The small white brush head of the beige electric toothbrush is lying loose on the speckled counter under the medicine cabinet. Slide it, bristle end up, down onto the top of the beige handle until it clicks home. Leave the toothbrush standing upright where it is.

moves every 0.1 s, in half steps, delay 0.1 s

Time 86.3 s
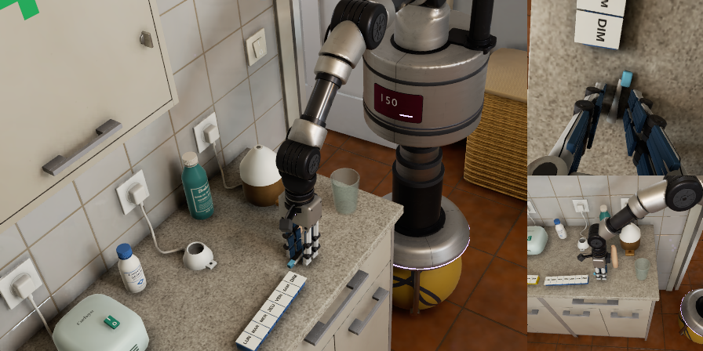C539 R494773512496600494420500560032e535664573

hold
R498500498
R498500498500500500468
R498500500
hold
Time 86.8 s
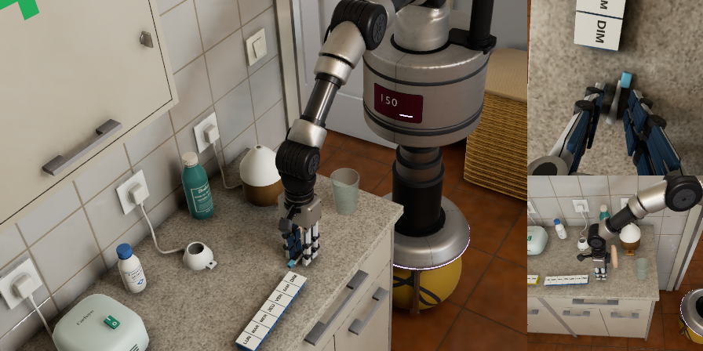C539 R494773511496600494420500560031e535664573

hold
hold
hold
hold
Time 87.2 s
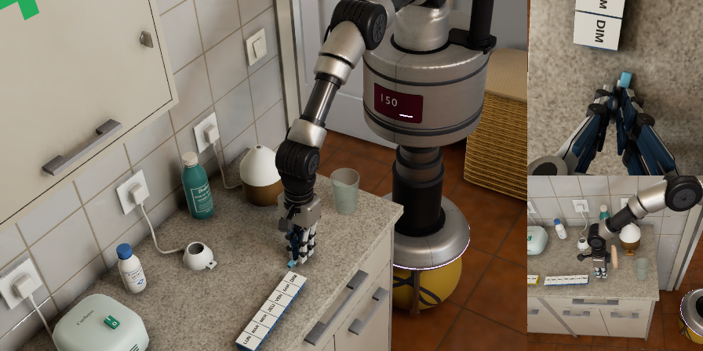C539 R494773511496600494420500560012e535664573

hold
R500496500
R498478500500504506500
R496456500500508512500
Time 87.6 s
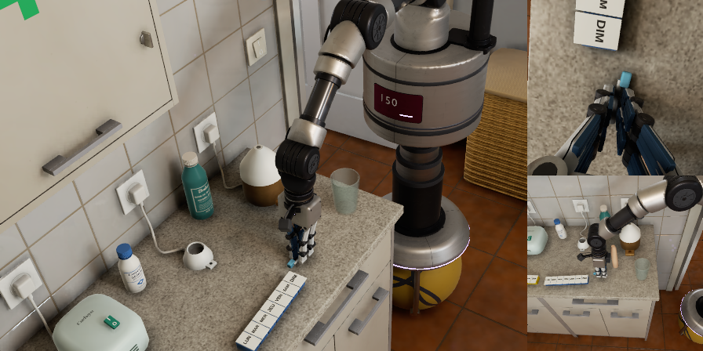C539 R494772512495600495420500561011e535664573

R498438502502516526500
R500434506505526538500
R500434506503532548500
R498434506499534552500
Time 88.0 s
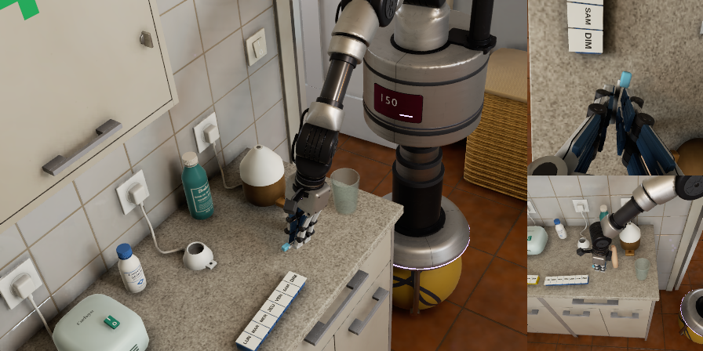C539 R493759512474596498432483571011e541651572

R498436510493534554500
R500436512491532556500
R500436514487530558500
R500438516483528558500
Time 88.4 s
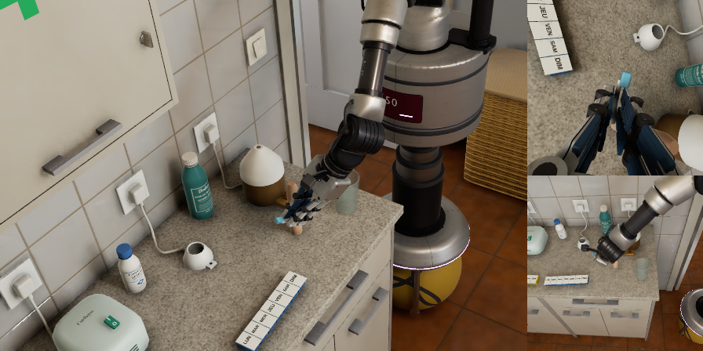C539 R493746515439579503461466586011e553641570

R500444520479524560500
R500444520477520560500
R502446524475516560500
R505448530473514560500
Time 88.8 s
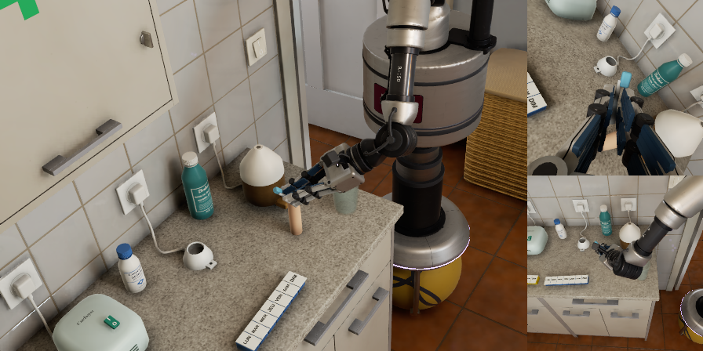C539 R493734519412548505489471595011e562640568

R507456534473512558500
R507464540473510558500
R509484546475506552500
R509506548479504544500
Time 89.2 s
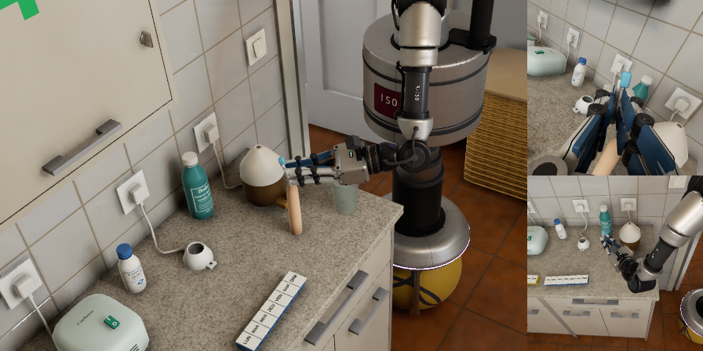C539 R494725527401510506505489599011e567646564

R507522536487502530500
R502530518492502518500
R500520506
hold
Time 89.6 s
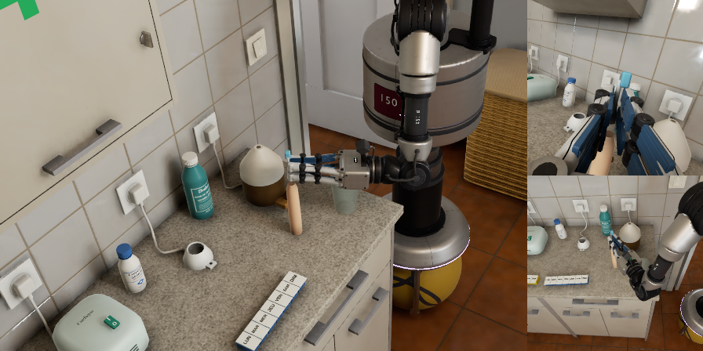C539 R496729533401492508508500600011e566658561

hold
R502502502
R502506500
R502510500
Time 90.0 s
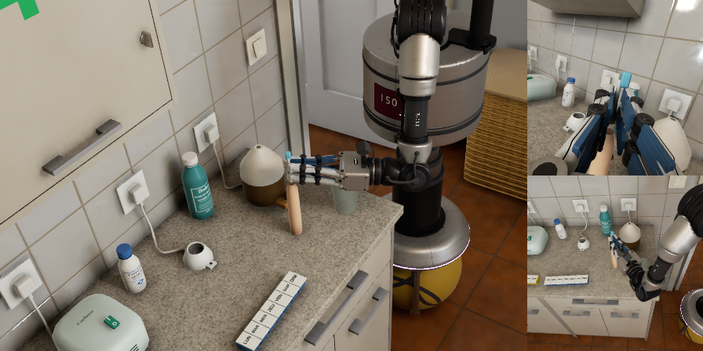C539 R496730533401492508508500600011e566660560

R500512500
R500512498
R500510498
R502510500
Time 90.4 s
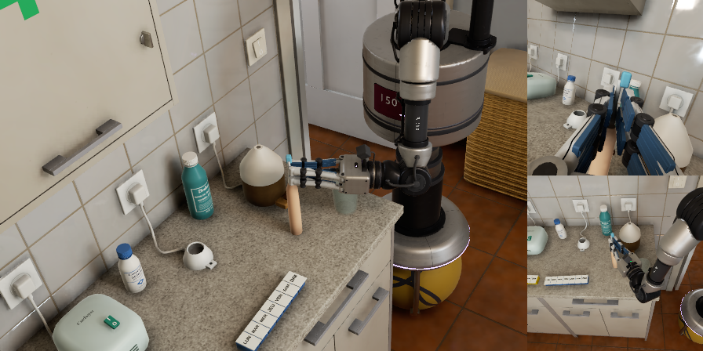C539 R496732533401492508508500600011e566662560

R500510502
R500510500
R500512500
R500514500
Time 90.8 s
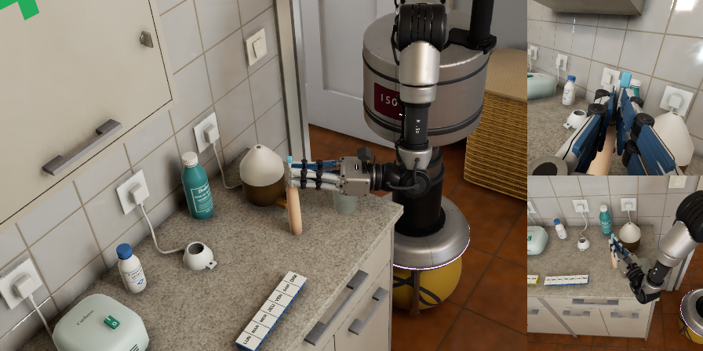C539 R496733533401490508508500600011e566664560

R500516500
R498500498500500500500
R498500500500500498500
hold
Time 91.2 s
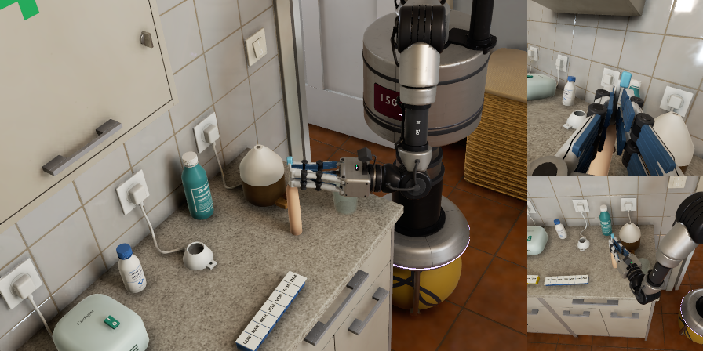C539 R496733532401490508508500600011e566665559

hold
hold
hold
R500498500500500498500
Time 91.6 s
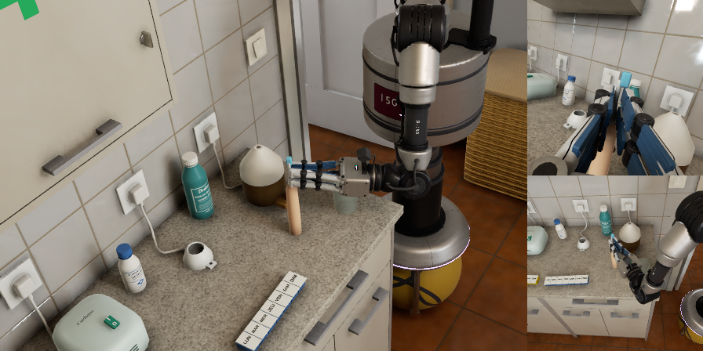C539 R496733533401490508508501600011e566664559

hold
R502496500500500498500
R502494500
hold
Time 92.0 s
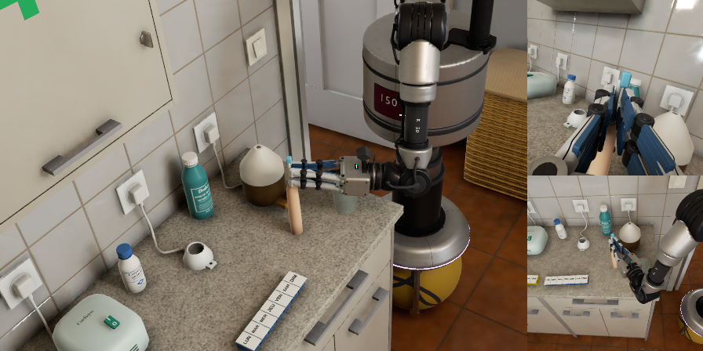C539 R496733533401492508508500600011e566663560

hold
hold
R500506500
R500510500
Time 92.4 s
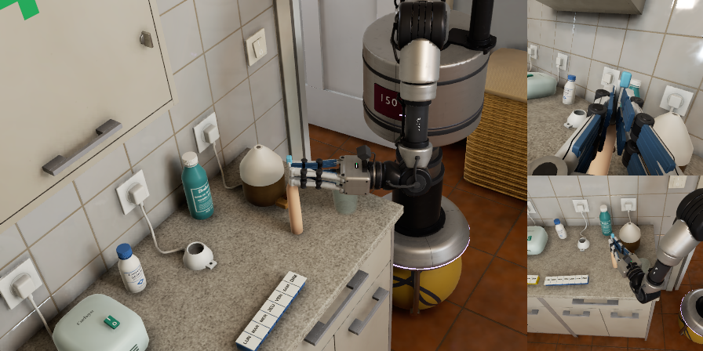C539 R496732533401492508508500600011e567662560

hold
R498504500500500500523
hold
hold
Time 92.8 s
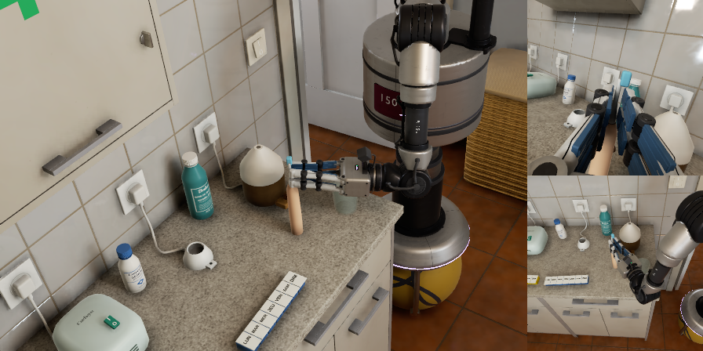C539 R496734533401491508508500600016e566664559

hold
hold
hold
R504500500500500498540
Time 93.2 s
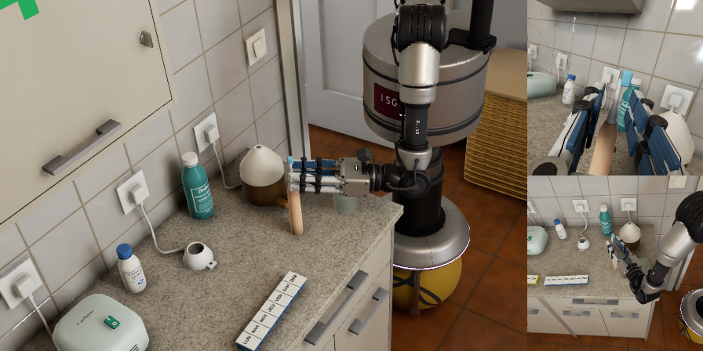C539 R496734533401491508508500600034e566664559

R516500500500500500540
R530498497500500500540
R550496495500500500540
R564490495500500500537
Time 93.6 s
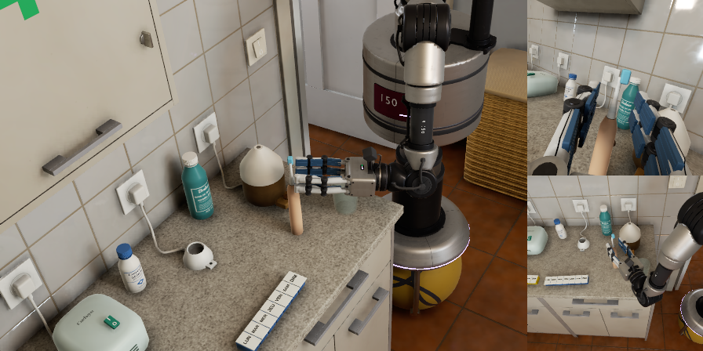C539 R500733532401492508508500600052e569663559

R576484495
R578478493
R568476493
R548478497
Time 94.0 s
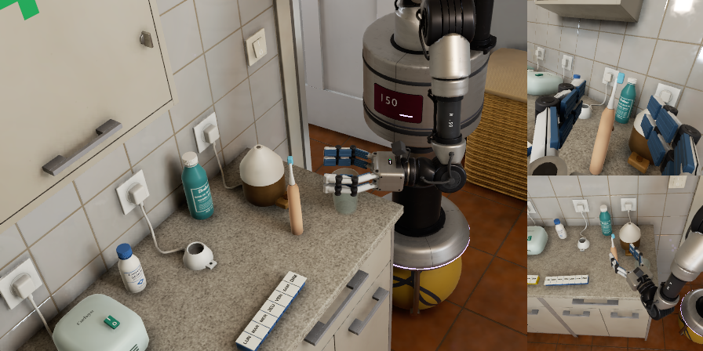C539 R516730531401492507507500600085e580660558

R524488500
hold
R500500498
hold
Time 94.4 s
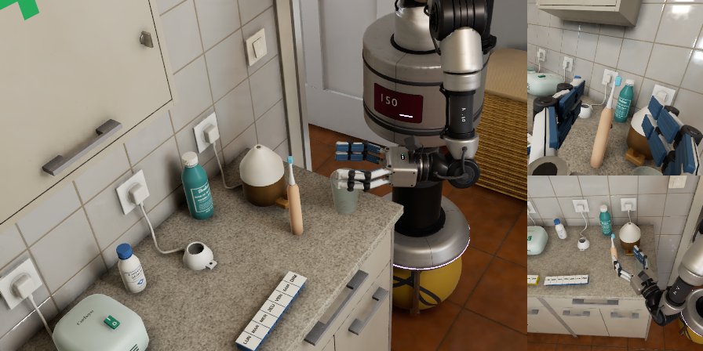C539 R521728531401492508508500600085e585658559

hold
hold
hold
hold
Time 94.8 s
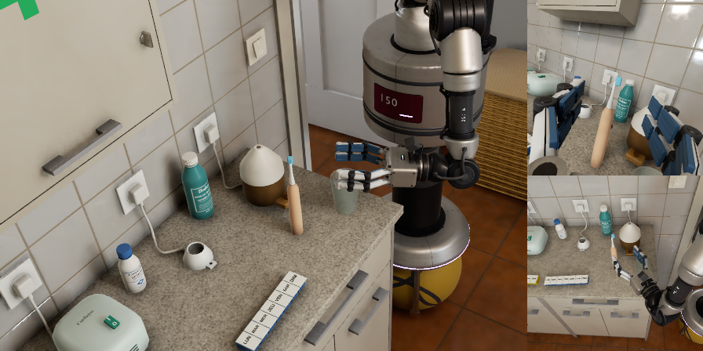C539 R521728531401492508508500600085e585658559

hold
hold
hold
hold
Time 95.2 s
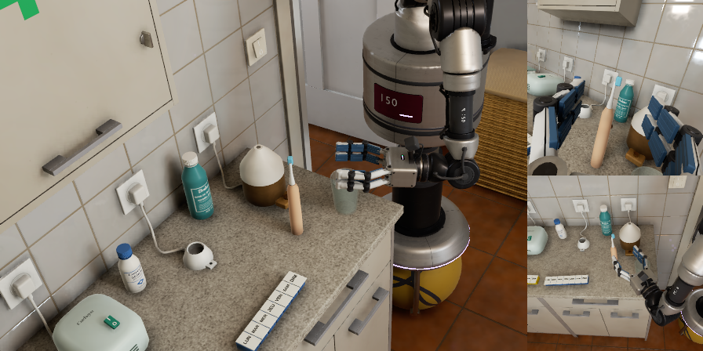C539 R521728531401492508508500600085e585658559

done
